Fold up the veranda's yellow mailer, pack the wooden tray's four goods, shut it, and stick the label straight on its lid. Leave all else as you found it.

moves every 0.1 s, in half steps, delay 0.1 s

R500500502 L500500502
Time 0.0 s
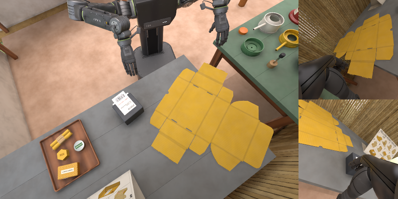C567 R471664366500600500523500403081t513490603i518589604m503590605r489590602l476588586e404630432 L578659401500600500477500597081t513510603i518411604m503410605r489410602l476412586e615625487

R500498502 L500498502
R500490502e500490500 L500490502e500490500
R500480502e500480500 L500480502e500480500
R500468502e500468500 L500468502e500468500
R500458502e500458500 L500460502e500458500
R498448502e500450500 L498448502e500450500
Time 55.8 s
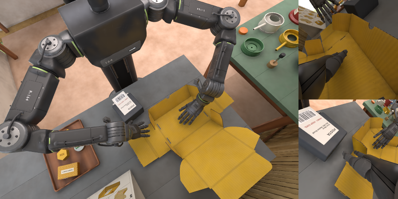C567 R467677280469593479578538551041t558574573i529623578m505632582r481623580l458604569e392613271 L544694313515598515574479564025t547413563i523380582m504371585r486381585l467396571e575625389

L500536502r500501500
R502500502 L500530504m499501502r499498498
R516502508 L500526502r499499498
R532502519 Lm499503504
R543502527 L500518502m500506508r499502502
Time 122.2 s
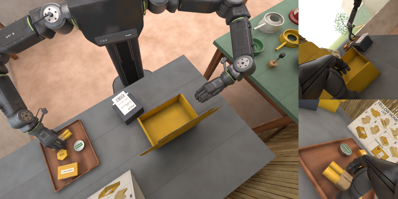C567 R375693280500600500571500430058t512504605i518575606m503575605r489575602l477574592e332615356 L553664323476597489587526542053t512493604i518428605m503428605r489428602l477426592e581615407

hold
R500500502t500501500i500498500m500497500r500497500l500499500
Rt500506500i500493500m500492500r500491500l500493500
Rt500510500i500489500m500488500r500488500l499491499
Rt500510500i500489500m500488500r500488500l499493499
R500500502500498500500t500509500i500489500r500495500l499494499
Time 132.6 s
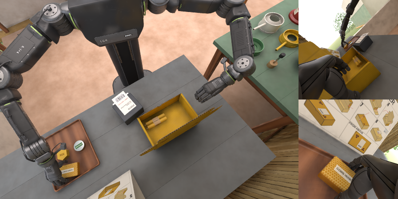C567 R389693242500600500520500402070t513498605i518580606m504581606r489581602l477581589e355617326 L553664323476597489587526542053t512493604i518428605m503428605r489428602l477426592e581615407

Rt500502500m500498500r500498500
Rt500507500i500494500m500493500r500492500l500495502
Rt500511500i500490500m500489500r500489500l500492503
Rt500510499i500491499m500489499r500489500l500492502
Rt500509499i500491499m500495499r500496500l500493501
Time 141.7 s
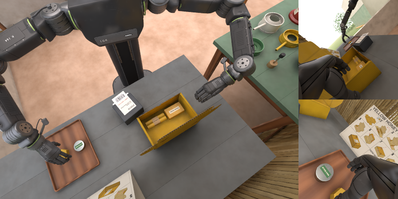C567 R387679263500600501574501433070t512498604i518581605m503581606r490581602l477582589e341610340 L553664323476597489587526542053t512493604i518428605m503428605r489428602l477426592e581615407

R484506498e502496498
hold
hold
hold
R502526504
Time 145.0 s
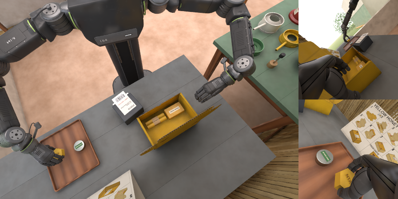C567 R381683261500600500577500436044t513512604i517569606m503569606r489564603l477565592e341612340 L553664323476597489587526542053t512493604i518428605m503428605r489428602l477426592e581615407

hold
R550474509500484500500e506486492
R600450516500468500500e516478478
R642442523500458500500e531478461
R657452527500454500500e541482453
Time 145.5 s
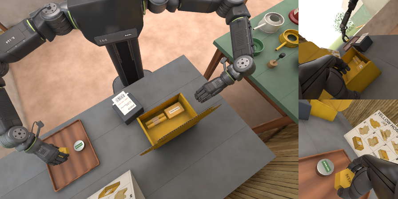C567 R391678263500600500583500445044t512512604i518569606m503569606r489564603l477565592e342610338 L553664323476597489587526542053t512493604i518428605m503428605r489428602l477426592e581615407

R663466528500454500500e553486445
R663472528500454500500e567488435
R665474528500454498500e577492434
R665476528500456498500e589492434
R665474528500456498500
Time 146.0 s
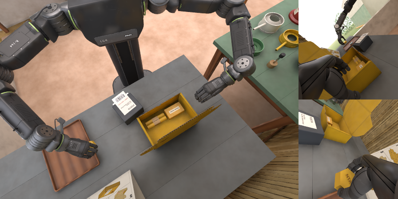C567 R426671268500600500597500476044t512512604i518569606m503569606r489564603l477565592e354607326 L553664323476597489587526542053t512493604i518428605m503428605r489428602l477426592e581615407

R665476526500456500500
R665478526500458500500
R665484530500462498500e627504453
R661490536498466498500e629502465
R659494541498472498500e631506475
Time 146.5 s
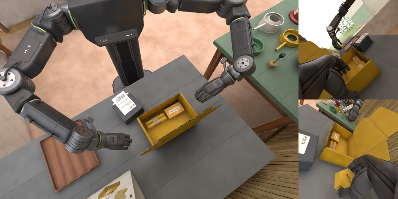C567 R463667274499600501600500508044t512512604i518569606m503569606r489564603l477565592e379607313 L553665323476597489587526542053t512493604i518428605m503428605r489428602l477426592e581615407

R655498547498476498500e628508485
R651502551500480498500e630508495
R633506553498484498500
R613512548498490500500
R583542540
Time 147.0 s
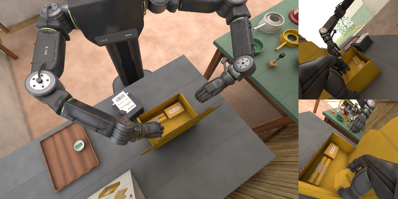C567 R495667284500600500597500525044t512512604i518569606m503569606r489564603l477565592e407609310 L553665323476597489587526542053t512493604i518428605m503428605r489428602l477426592e581615407

R557578531
R534612521500500498500t499518497
R518626512e538576521
R506610506
R500582502t500514498i500492499m501495499r500498499
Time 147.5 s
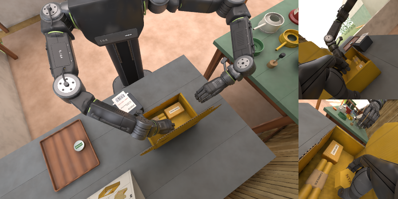C567 R507686290500600501596500526044t511512604i518569606m503569606r489564603l477565592e421620313 L553665323476597489587526542053t512493604i518428605m503428605r489428602l477426592e581615407

R496546500t500505500i500497500m500498500r500499500
Rt501500500i500501500m500501500r500501500l500501500
R496506500t501499500i500502500r500502500l500502500
Rt500499500i500502500m500502500r500503500l500503500
Rt500498500i500502500m500503500r500503500l500503500
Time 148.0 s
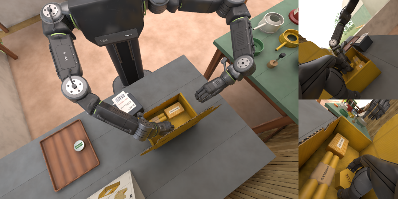C567 R506694290500600501597500526048t512510605i518571606m503571606r489565602l477567592e424626315 L553664323476596489587526542053t512493604i518428605m503428605r489428602l477426592e581615407

Rt500493500i500505500m500505500r500507500l500507500
Rt501493500i500505500m500505500r500510500l500507500
Ri500503500m500502500
Rl500503499
Rl500502499
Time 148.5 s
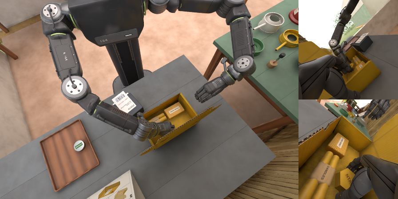C567 R506694290500600500597500526060t512503605i518576606m503576606r489576602l477575592e424626315 L553665323476596489587526542053t512493604i518428605m503428605r489428602l477426592e581615407

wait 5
R496500500
hold
hold
hold
R498458502
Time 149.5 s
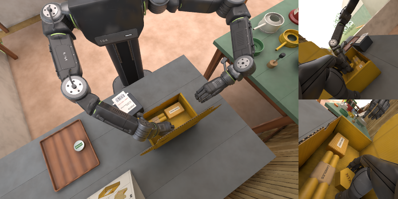C567 R506694289500600500597500526061t513502605i518576606m503576606r489576602l478574592e424626315 L553665323476596489587526542053t512493604i518428605m503428605r489428602l477426592e581615407

R496414500
R488378496e464422477
R478372492m500501500l499504499e462420479
R458392483500500500500e450434483
R437422473t500497500i500504500m500504500r500503500l499506498e440452487
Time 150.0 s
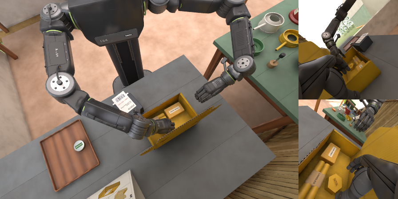C567 R504674288500600500597500526061t513502605i518576606m503576606r489577602l477576591e418615312 L553665323476596489587526542053t512493604i518428605m503428605r489428602l477426592e581615407

R401456462502504500500e416468488
R371478455502508500500t500497500r500503500
R349492453502512500500t500496500i500503500m500503500r500504500l500503499
R339498454500514500500t500497500
R335504462500518500500e368494519
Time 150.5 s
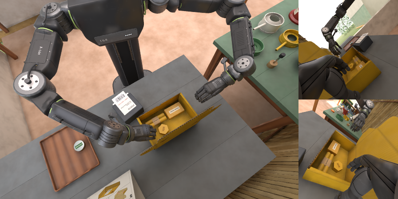C567 R480666279500600500598500521071t512498605i518581606m503581606r489581603l477581589e399608310 L553665323476596489587526542053t512493604i518428605m503428605r489428602l477426592e581615407

R335510472500522500500
R332518482502528502500
R332526490502532502500
R332532494502536502500e379504561 Le500502500
R334534494502536500500e386502570
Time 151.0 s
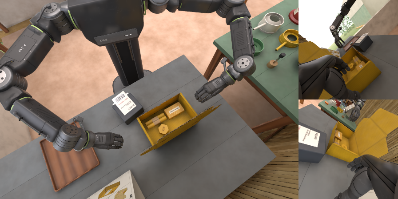C567 R445669274500600499600500502073t512497605i518582606m503582606r489583602l477582589e370608317 L553664323476596489587526542053t512493604i518428605m503428605r489428602l477426592e581615407

R334534492502536500500e400504570
R336538492502536500500e414510568
R342550493500538502500e424516570
R354558493500536502500e443518559
R400544496500526502500
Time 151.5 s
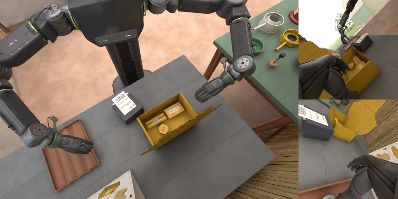C567 R409678272501600500596499474073t512497605i518582606m503582606r489583602l477582589e348610332 L553664323476597489587526542053t512493604i518428605m503428605r489428602l477426592e581616407

R448524499
hold
hold
R500500502
hold
hold
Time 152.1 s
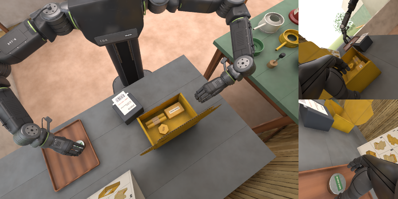C567 R400682271500600500594500466073t512497605i518582606m503582606r489583602l477582589e343612337 L553664323476597489587526542053t512493604i518428605m503428605r489428602l477426592e581615407

R502500502
hold
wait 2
R500526508
R500550512
R500562512
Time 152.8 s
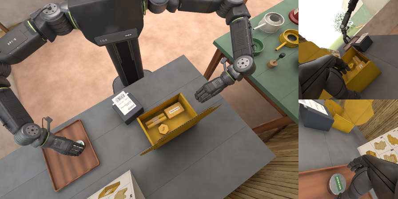C567 R400683271500600500594500466073t512497605i518582606m503582606r489583602l477582589e344612336 L553664323476597489587526542053t512493604i518428605m503428605r489428602l477426592e581615407

R500556508
R500538504
hold
hold
Rt500502500i500499500m500498500r500498500l500497501
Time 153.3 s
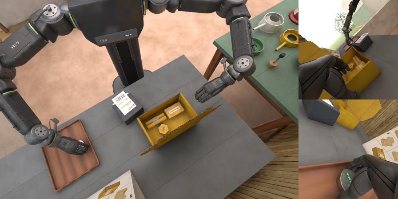C567 R400693273500600500594500466073t512497605i518582606m503582606r489583602l477582589e345616335 L553664323476597489587526542053t512493604i518428605m503428605r489428602l477426592e581615407

Rt500508500i500493500m500493500r500493500l500492503
Rt500511500i500489500m500489500r500489500l500488502
Rt500511500i500490500m500489500r500489500
Rt500510500i500490500m500489500r500489500l500498499
Rt500503500i500497500m500494500r500495500l500498500
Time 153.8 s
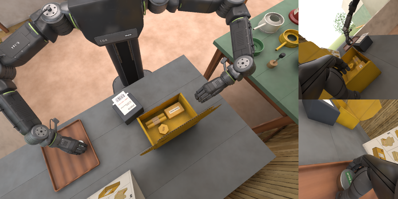C567 R400693273500600500594500466052t513507605i518572606m503572606r489572602l477569592e345616335 L553664323476597489587526542053t512493604i518428605m503428605r489428602l477426592e581615407

Rt500498499i500496499m500500499r500496500
Rt500504500i500499500m501498499r500496500l500495500
Rt500512499i500495499m501497499
Rt501520498i499493499m500495499
R500494502i499492499m500494499r500497499
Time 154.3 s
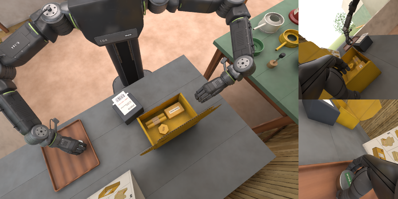C567 R400693273500600500594500466048t513508605i518567605m503569605r489565603l477565592e345616335 L553664323476597489587526542053t512493604i518428605m503428605r489428602l477426592e581615407

R500466502t500519497i499490499m500492499r501496499l500498500
R500434502i500490499
R498410502e482460516
R498406502
R500434502
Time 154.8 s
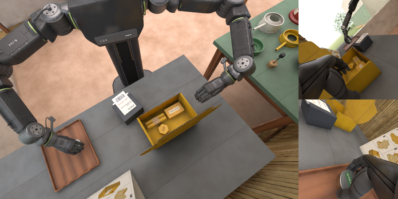C567 R400684273500600500594500466046t514509604i518566605m503569606r489564602l477563592e343613337 L553664323476597489587526542053t512493604i518428605m503428605r489428602l477426592e581615407

R500466502
hold
hold
hold
B500500501
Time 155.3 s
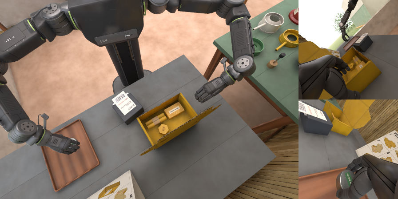C567 R400676273500600500594500466046t514509604i518566605m503569606r490564602l477563592e342609339 L553664323476597489587526542053t512493604i518428605m503428605r489428602l477426592e581615407

B500497510
B499493526
B499489542
Rt499519498 B499486555
B499484562
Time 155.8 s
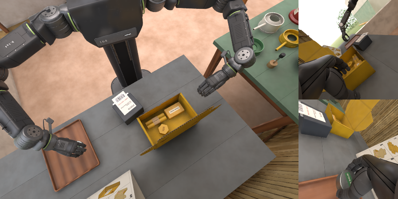C567 R410676268500600500597500474046t514509604i518566605m503569606r490564602l477563592e345609331 L558664332478597487583526550053t512493604i518428605m503428605r489428602l477426592e579615416

B499483562
B499485557
B499488546
B499492529
B500497512
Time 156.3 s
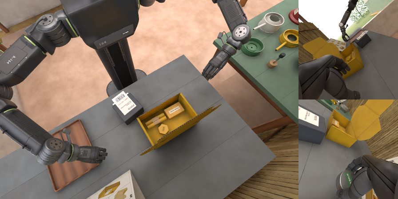C567 R433676262500600500600500495046t513509605i518566605m503569606r490564602l477563592e357609309 L564664354481597482571526565053t512493604i518428605m503428605r489428602l477426592e568615442

hold
hold
hold
hold
R542472517500490500500
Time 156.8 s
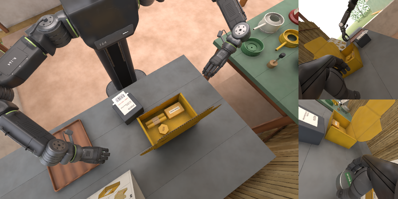C567 R435676261500600500600500496046t513509605i518566605m503569606r490564602l477563592e359609307 L565664355481597482570526566053t512493604i518428605m503428605r489428602l477426592e566615444

R587446532500480500500
R631442545500470500500
R649458551500468500500e595484450
R655478555500470500500e615488453
R657488557500474498500e623486459
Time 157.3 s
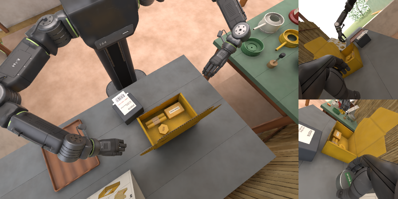C567 R457667269499600500599501513046t513509605i518566605m503568606r490564602l477563592e370607301 L565664355481597482570526566053t512493604i518428605m503428605r489428602l477426592e566615444

R657494559500480498500
R657498561500488498500
R657502565500492498500
R655504567t498520497e638496497
R652510571498498498500
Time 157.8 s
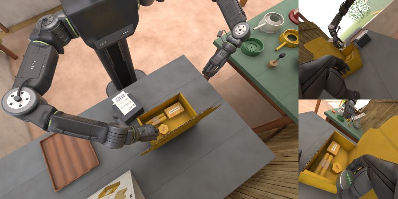C567 R491667282499600501597500525046t513509605i518566605m503568606r490564602l477563592e397606294 L565664355481597482570526566053t512493604i518428605m503428605r489428602l477426592e566615444

R646520573
R632546571
R615574565e619546535
R585606550t501519497r500497499e593564538
R555620535e569576538
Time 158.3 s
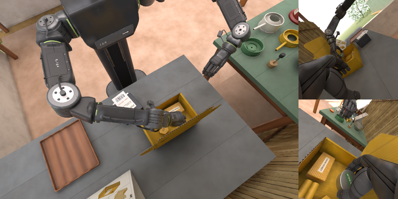C567 R521676297499600501597501526046t512509605i518566605m503569606r490565602l477563592e426609298 L565664355481597482570526566053t512493604i518428605m503428605r489428602l477426592e566615444

R528608519e543572529
R508582508498500498500t500515498i500493499m500495499r500498500e522554520
R500548500t500505500i500498500m500498500r500499500
Rt500499500i500501500m500501500r500501500l500501500
Rt500499500i500501500m500501500r500501500l500502500
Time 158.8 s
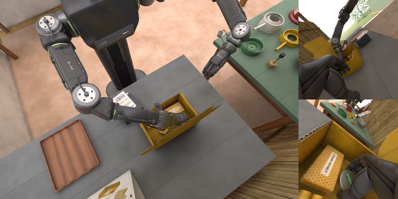C567 R526694300500600500597500526047t512508604i518566605m503569606r489565602l477563592e437622304 L565664355481597482570526566053t512493604i518428605m503428605r489428602l477426592e566615444

Rt500499500i500502500m500502500r500502500l500503500
Rt500498500i500503500m500503500r500503500l500503500
Rt500495500i500507500m500505500r500508500l500507500
Rt500494500i500508500m500506500r500510500l500510500
Rt500497500i499506500l500509499
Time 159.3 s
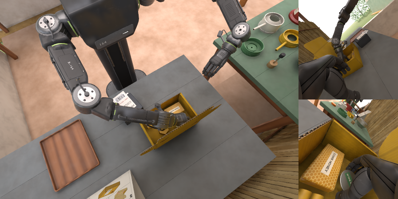C567 R526694300500600500597500526057t513503605i518572606m503574606r489571602l477569592e437623304 L565665355481596482570526566053t512493604i518428605m503428605r489428602l477426592e566615444

hold
Rl500503499
hold
hold
hold
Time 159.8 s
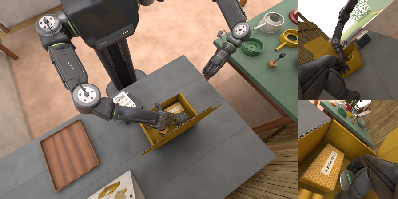C567 R526694300500600500597500526063t512501604i517576606m503577606r489577602l477578591e437623304 L565665355481596482570526566053t512493604i518428605m503428605r489428602l477426592e566615444

R496456500
R488412496
R464380481e453422465
R435378465e423416462 L492494498498498498500t500502500i500498500m500498500r500498500l500498500
R401394448e395432460 L468472483486490490500t500503500i500497500m500496500r500496500l500497499
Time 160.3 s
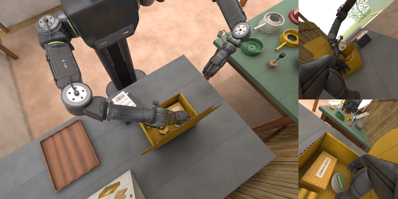C567 R523680298500600499597500526063t512502605i517576606m503577606r489577602l477578590e433615301 L565665355481596482570526566053t512493604i518428605m503428605r489428602l477426592e566615444

R377412439502502498500e371448467 L439446467474482483500t500502500i500498500m500498500r500498500l500498500
R357434443504504486500e343476473 L419430452462474483500t500505500i500495500m500495500r500495500l499496498
R349446449507506474500t500501500e320502486 L413422442456472489500t500502500i500498500m500498500r500498500l499497499
R357460459507510464500m501500500e314518504 L415422432450470499500t500506500i500494500m500494500r500494500l499494498
R373470465507516462500 L418426424446472509500t500502500i500498500m500498500r500499500l500498500
